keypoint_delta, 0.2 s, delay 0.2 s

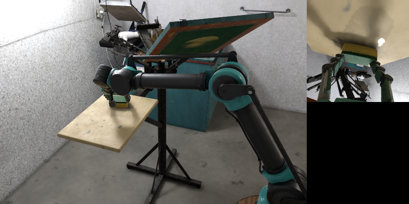R -183 637 1145, 10 77 64, -99 0 16, 77. Camera 667, -1 50 87, 100 2 0

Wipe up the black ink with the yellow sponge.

R501502507495500501504500499
